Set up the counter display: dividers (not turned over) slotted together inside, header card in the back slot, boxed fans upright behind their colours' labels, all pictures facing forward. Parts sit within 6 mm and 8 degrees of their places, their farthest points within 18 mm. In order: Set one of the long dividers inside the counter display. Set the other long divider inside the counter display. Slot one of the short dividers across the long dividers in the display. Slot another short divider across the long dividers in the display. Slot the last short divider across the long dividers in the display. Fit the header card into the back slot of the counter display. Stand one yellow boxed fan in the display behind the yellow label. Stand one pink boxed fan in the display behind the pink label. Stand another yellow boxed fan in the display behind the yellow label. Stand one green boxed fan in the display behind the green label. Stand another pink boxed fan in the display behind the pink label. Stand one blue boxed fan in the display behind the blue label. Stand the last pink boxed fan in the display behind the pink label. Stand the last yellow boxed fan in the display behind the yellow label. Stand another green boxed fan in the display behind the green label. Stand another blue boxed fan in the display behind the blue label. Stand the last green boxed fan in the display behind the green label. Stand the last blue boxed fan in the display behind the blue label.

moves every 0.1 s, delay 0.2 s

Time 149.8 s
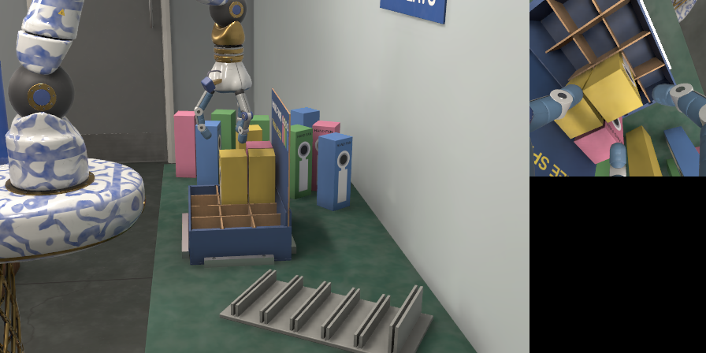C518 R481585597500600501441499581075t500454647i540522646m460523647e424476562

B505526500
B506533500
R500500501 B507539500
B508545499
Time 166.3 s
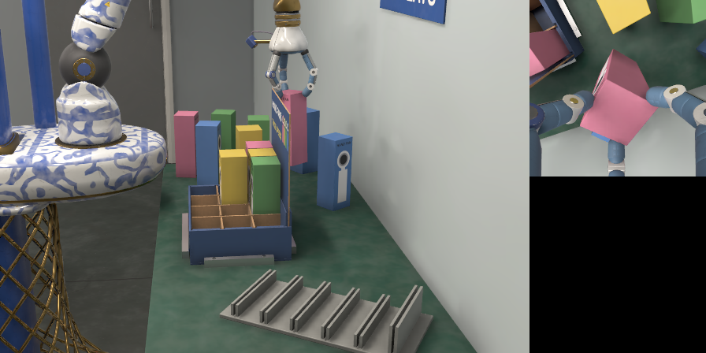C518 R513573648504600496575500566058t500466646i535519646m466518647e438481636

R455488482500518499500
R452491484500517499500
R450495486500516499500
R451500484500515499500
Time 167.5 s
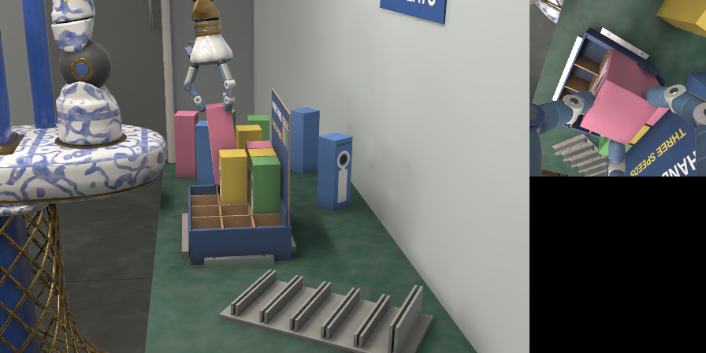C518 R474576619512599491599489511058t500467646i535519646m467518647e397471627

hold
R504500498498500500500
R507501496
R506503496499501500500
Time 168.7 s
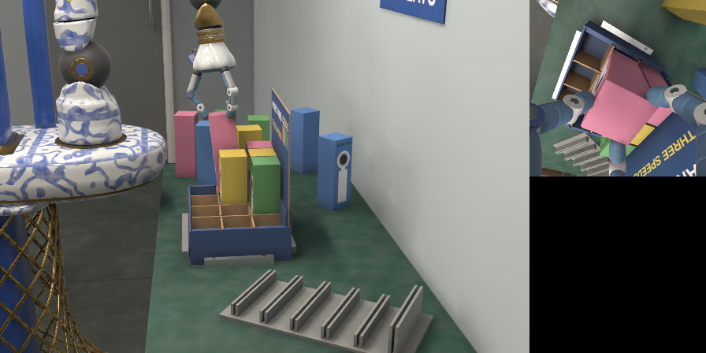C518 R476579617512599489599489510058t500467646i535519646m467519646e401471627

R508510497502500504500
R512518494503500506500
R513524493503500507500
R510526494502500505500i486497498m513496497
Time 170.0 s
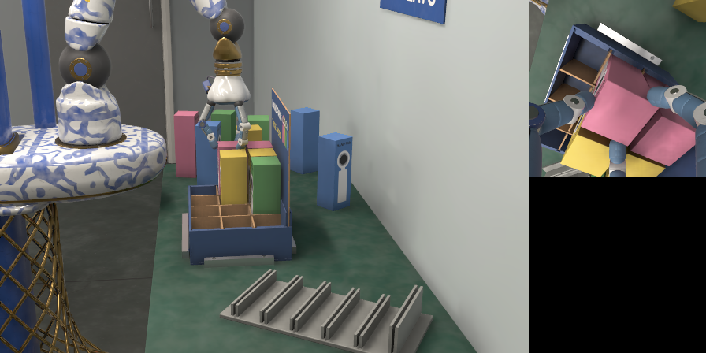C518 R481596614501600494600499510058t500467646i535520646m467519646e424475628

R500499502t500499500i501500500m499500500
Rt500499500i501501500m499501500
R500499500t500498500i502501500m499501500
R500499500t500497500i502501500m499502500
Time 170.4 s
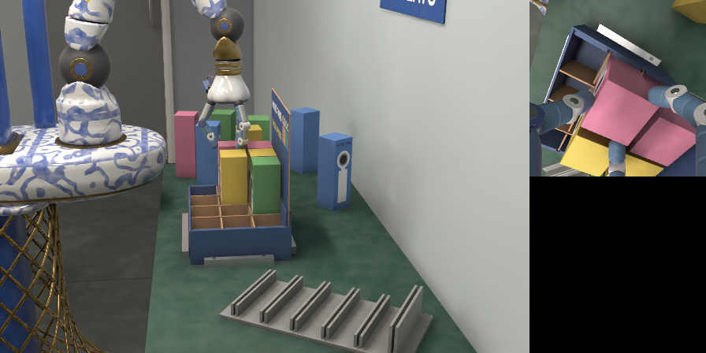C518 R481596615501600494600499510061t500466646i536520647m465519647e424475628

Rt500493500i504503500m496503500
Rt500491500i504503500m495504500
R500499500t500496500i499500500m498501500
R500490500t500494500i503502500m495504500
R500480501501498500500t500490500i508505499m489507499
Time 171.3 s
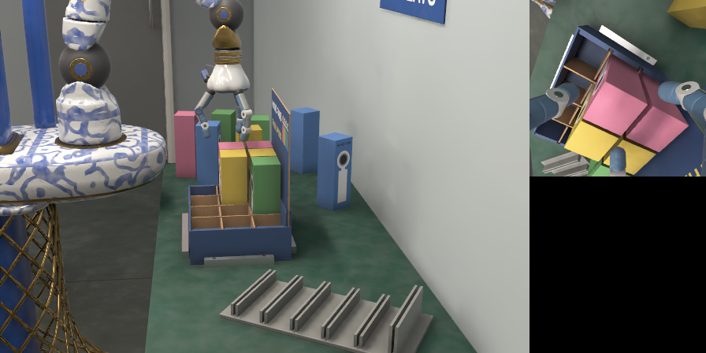C518 R481588616501600495599499517089t500449646i546526646m453527646e418473628

R495495519501469503500
R495497520501469503500
R495498520502469503500
R495499520502468503500
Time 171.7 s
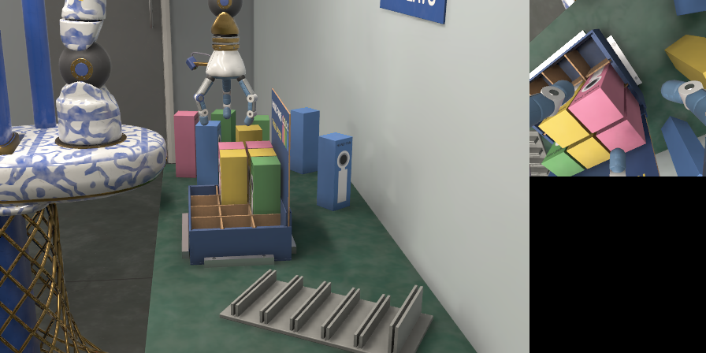C518 R479583624499600495582503558092t500446646i547527647m453527647e413472629

R495499519502468502500
R495500519502469502500
R495500519502469502500
R495501520502469502500
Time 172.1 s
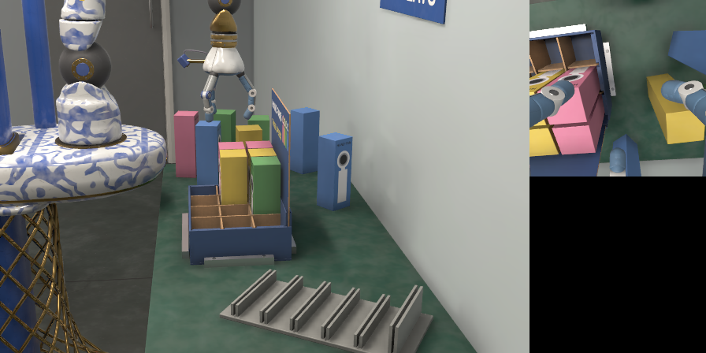C518 R476583633497600497545504589092t500446646i547527647m453527647e412472630

R495501520502469502500
R495500520502469502500
R495500519503469502500
R495501519503468502500
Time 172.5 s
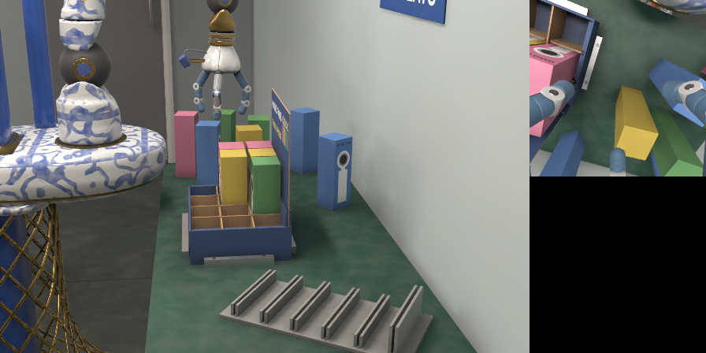C518 R474583642496600498500502600092t500446646i547527647m453527647e412472631

R495501519503468502500
R495501520503469502500
R495502519503469502500
R495503519503469501500
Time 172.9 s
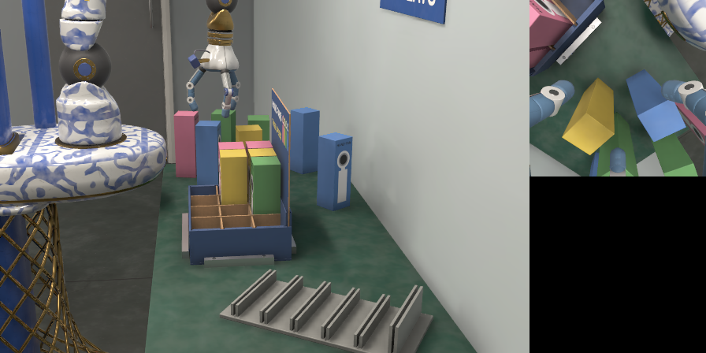C518 R472583650494600499454498589092t500446646i547527647m453527647e413472632

R495503519504469501500
R494503520504469501500
R495505519504469501500
R495507519504470501500
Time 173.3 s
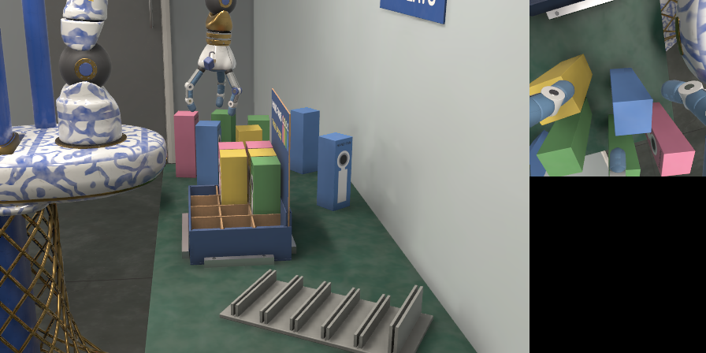C518 R469585659492600500419493558092t500446646i547527647m453527647e415473634

R496511515503476501500
R497516511502483501500
R499512506501490500500
R500505502
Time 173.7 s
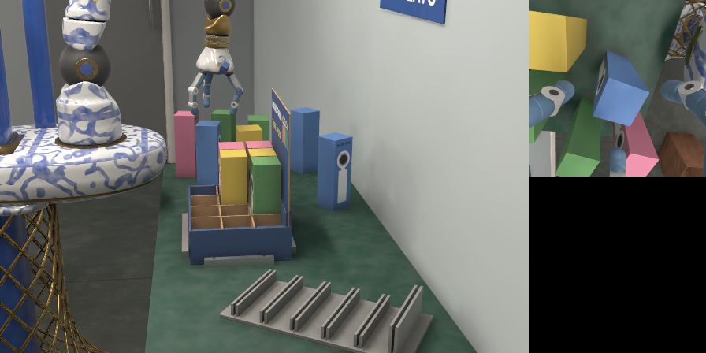C518 R467588667490599501402490518092t500446646i547527647m453527647e418474636

hold
hold
R500505500501501501500t500502500i499499500m501499500
R499510500t500508500i494496500m506496500
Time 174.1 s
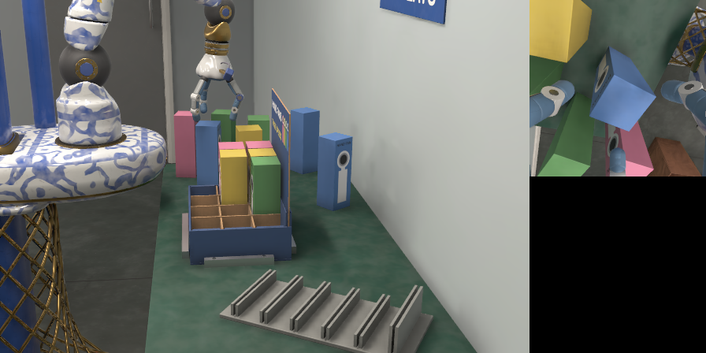C518 R467591669490599501401490509092t500446646i547527647m453527647e421474637

R499513499t500512500i490494500m510494500
R500512499t500512500i490494500m510494500
R501510500t500512500i490494500m511494500
R500507500t500512500i490494500m511494500
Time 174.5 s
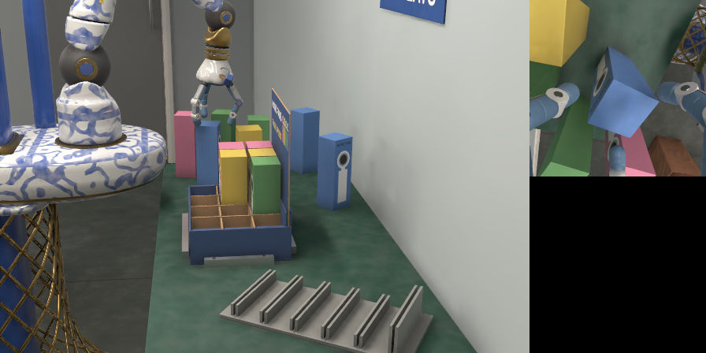C518 R467595669489599502401489510079t500453646i542524647m458524647e424475638

R500504500t500512500i493496500m500501500
Rt500499500i498499500m502499500
Rt500499499i494497498m507497498
Rt500502498i489495497m512494497
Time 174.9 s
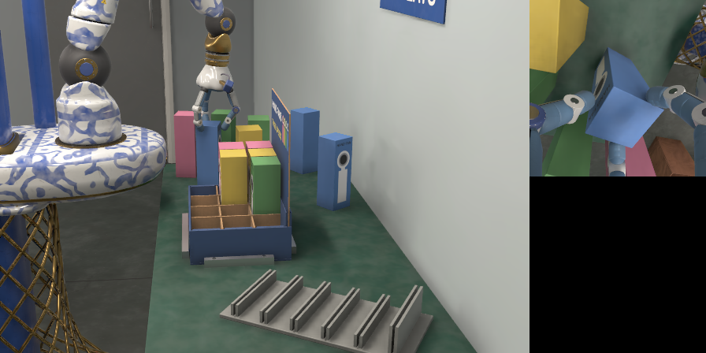C518 R467598669489599502401489510058t500469646i534519647m464519647e426476638

R500499500t500506498i488494497m514493497
R500491500500501499500i488495497
R500481498500503499500
R499472489499511499500
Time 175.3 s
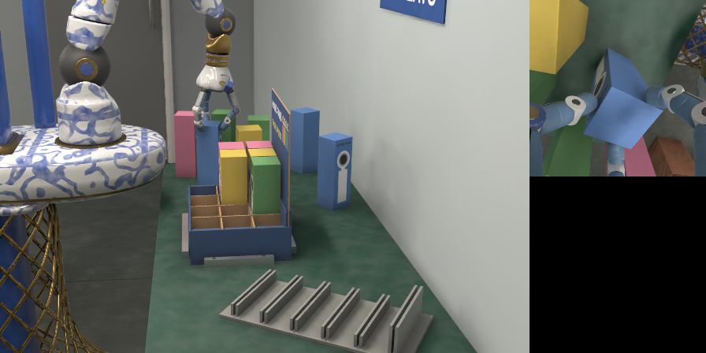C518 R467598669489599502401489510055t500470645i534517646m465517646e426476638

R499467479499521499500m512497497
R499472472499527499500
R499480469498530500500
R499485468498532500500i487497497
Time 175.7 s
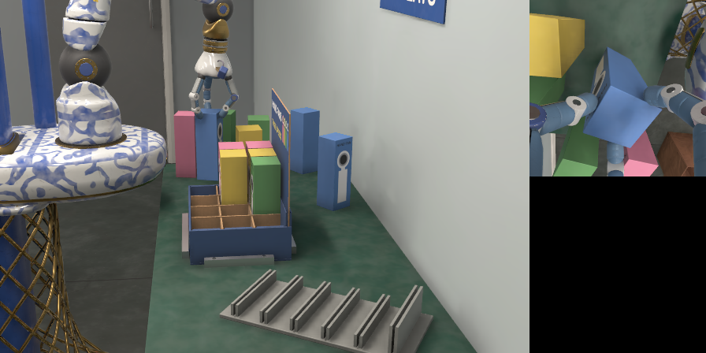C518 R467587664491600503404491526054t500470645i534516646m466517646e416473634

R499487467499531500500
R497489466499531500500
R496491465499531500500
R494492463499531500500
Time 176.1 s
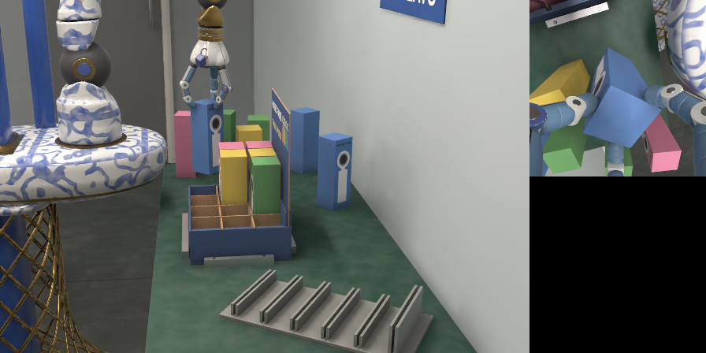C518 R466580650494600505426492567054t500470645i534516646m466517646e405472630

R492493462499531501500i487498497
R491493460499531501500
R490495458499531501500
R491496456499531500500
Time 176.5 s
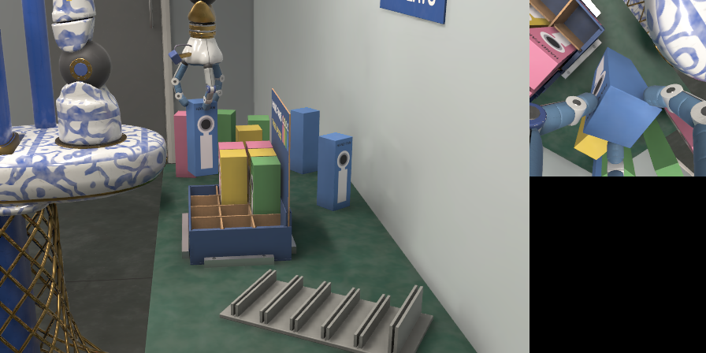C518 R464577634496600507465492593054t500470645i534516646m465517646e397471628

R492497453499531500500
R494498450500531500500
R498499448500531500500
R503499446499530500500
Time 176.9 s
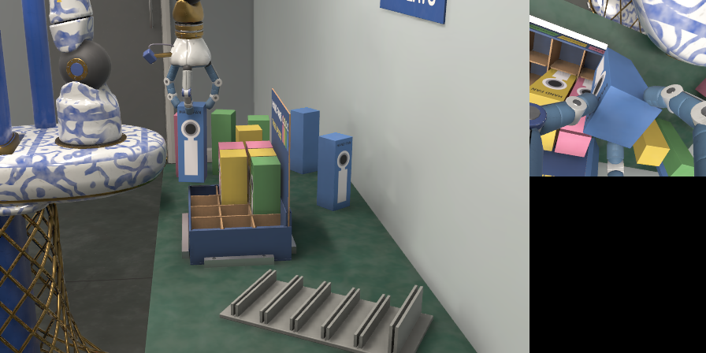C518 R460575615499600508511492599054t500470645i534516646m465517646e392472628

R508498446499528499500
R514497447500526499500
R519497449500525499500m513497497
R525497451500524498500
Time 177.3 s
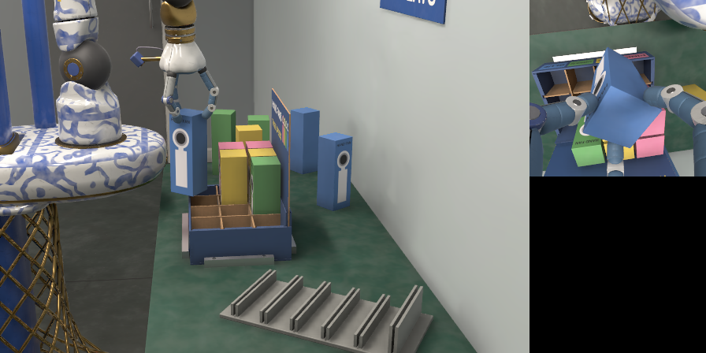C518 R461575592504600508553491584054t500470645i534516646m465517646e399471626

R528497453500524498500
R533496456502525498500
R538496461503526497500
R543499473505527496500
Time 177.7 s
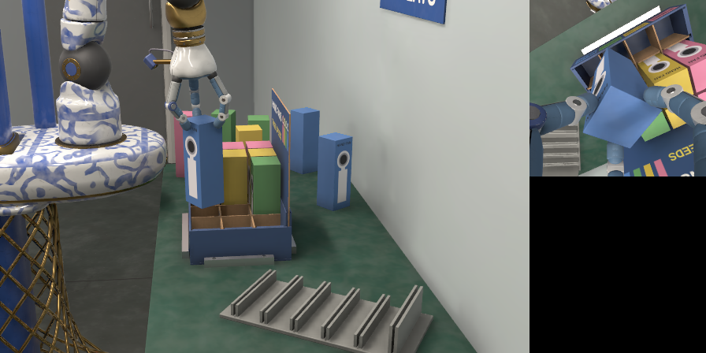C518 R470573571509599508580488559054t500470645i534516646m465517646e415473619

R546502485506527496500
R538508496506520497500
R526514502504513498500
R513511503502506499500
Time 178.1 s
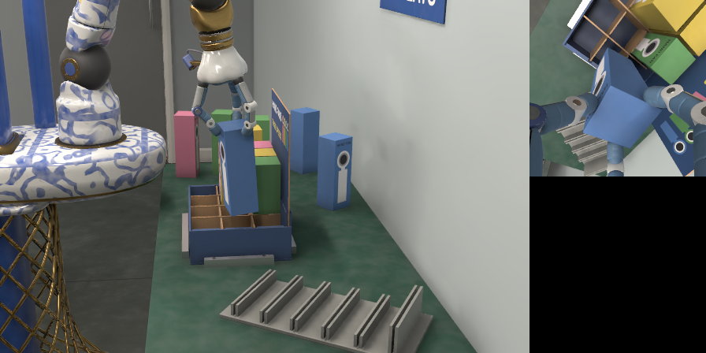C518 R487573559516598511596482521054t500470645i534516646m465517646e431479611

hold
R501500501500500499500
hold
R501499501
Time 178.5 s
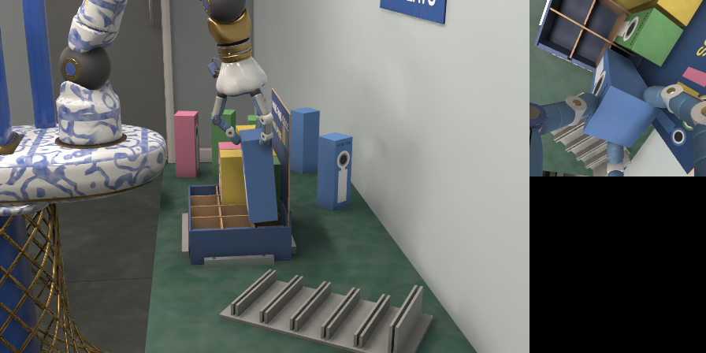C518 R494577559519597513598480509054t500470645i534516646m465517646e436482609

R504500505500500499500
R508502509500500498500
R507503508m513498497
R504503504e505501504
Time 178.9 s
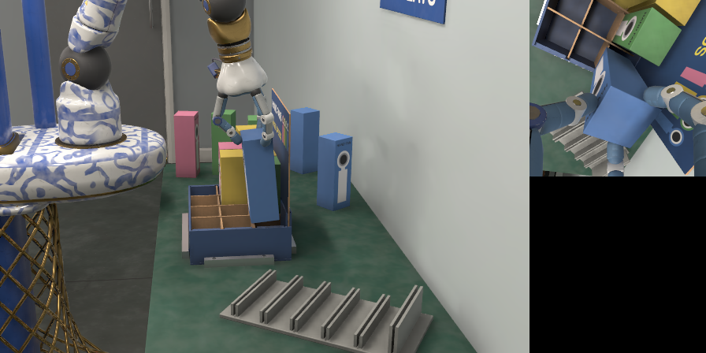C518 R495578560520597513597479509054t500470645i534516646m465517646e436482609

R501503501e505502503
R500503501e502501500
R497502499
R495501498
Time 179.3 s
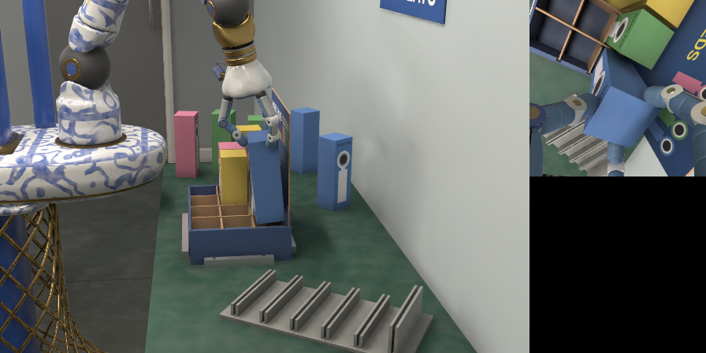C518 R497579562521597513597478509054t500470645i534516646m465517646e437482611

R496500498
R499500498
R503504500498500502500
R507509504497500504500
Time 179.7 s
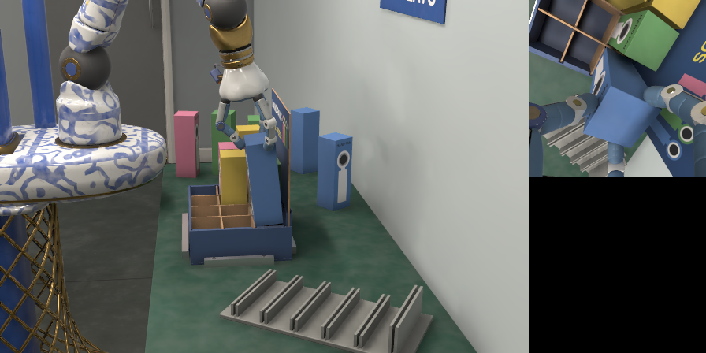C518 R496580562521597513597478509054t500470645i534516646m465517646e437482610

R510516508496500506500
R511523510495500506500
R509526507497500504500
R504525504498500503500
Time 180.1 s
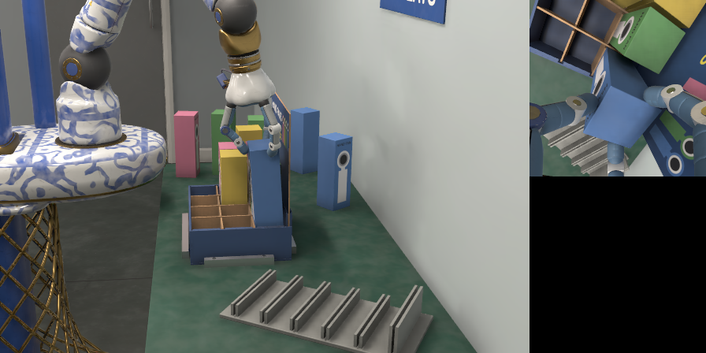C518 R498585563515598509598484510054t500470645i534516646m466517646e441484611

R501519501
R500513501
hold
R499501500
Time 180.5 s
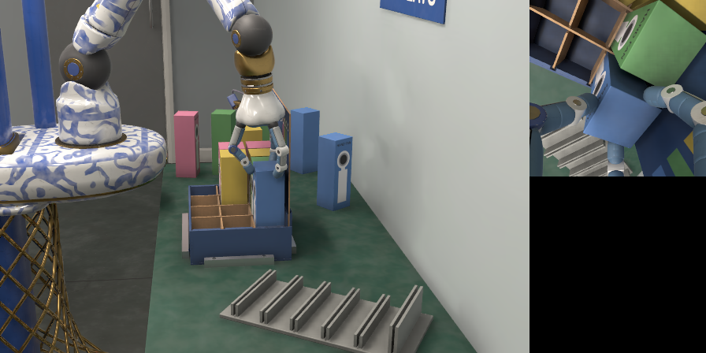C518 R501595565510599506599489510054t500470645i534516646m466517646e448488612

hold
hold
Rt500502500i490498498m511498498
R500500499t500501500i496499500m504499500
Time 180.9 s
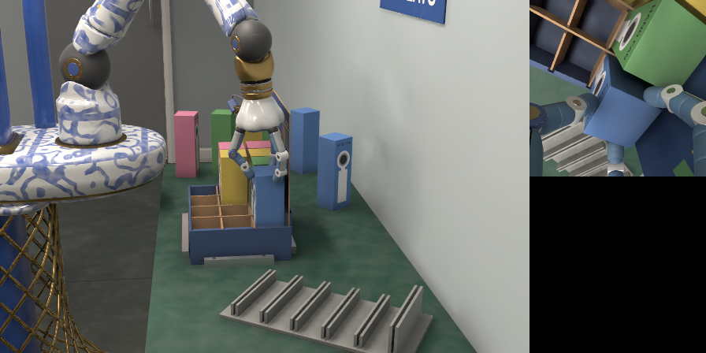C518 R501597565511599506599489510054t500470645i534517646m465517646e448488611

R501499498t500499500i501500500m499500500
R501498498i501501500m499501500
Rt500498500i501501500m499501500
R499499500t500497500i501501500m499501500
Rt500493501i504503500m496503500
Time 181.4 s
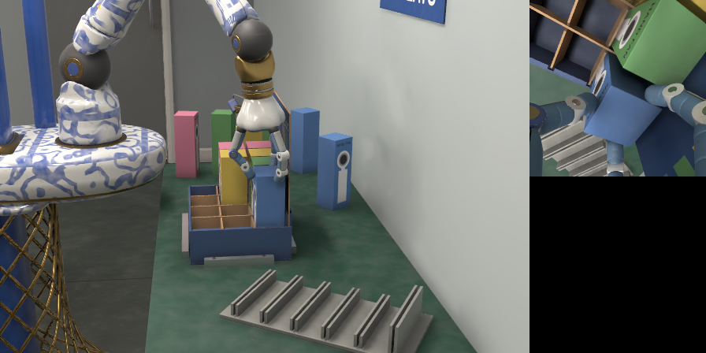C518 R501597565511599506599489510058t500469645i536517647m464518647e448489611

Rt500489501i506506500m495504500
R500499500t500495501i502504500m500502500
R500490501t500493501i505506500m498503500
R499478502500499500500t500489500i510509499m493505500
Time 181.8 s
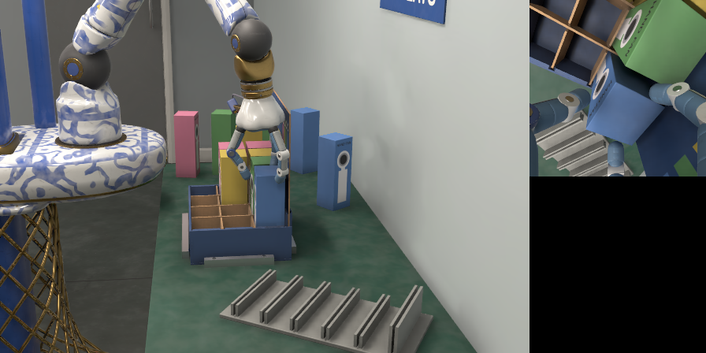C518 R501597565511599506599489510070t500460646i540521647m460521647e448488611

R492470512499493499500t500487500i511508500m491506500
R482469525498485499500i505503500m494504500
R475476538498477499500i500499500
R473486545497473499500i498498500
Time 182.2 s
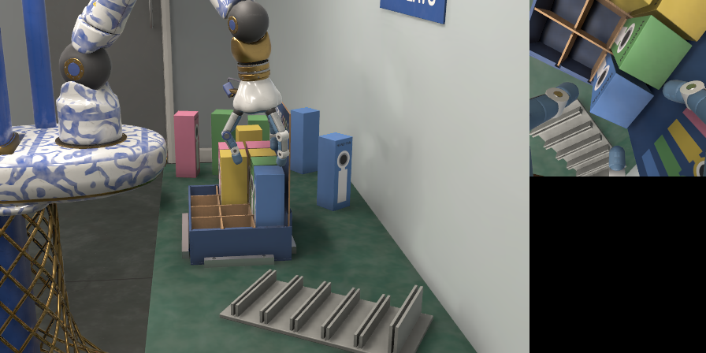C518 R499587568511599505598488517091t500448647i549529647m454526647e443485613

R474492549496470499500
R475495551496468499500i499499500
R477497553497467499500
R478498553496467500500
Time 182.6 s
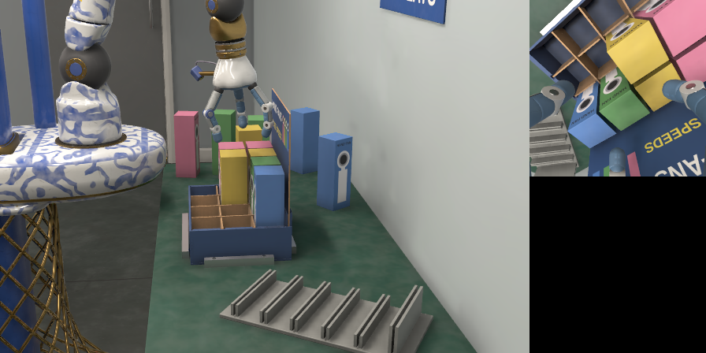C518 R487581587512599504582488556093t500446647i548528647m453527647e424475621

R479499553496467500500
R481500552496467499500
R481501552497467499500
R481501552497467500500
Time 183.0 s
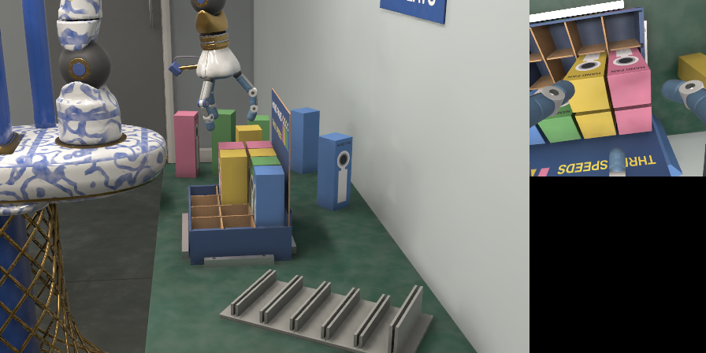C518 R478580610512599502546492588092t500446647i547527646m453527647e407472626

R482501552496467500500
R482501552496467500500
R482501552497467500500
R482501551497467500500
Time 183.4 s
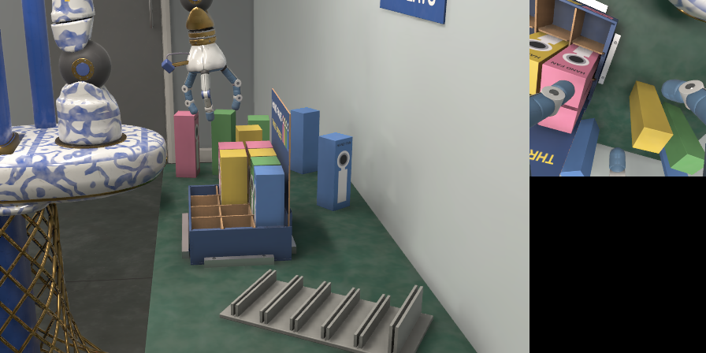C518 R470580633512599501498499600092t500446647i547527646m453527647e396471627

R482502551496467500500
R483502552496467500500
R483503552497467500500
R483504552497467500500
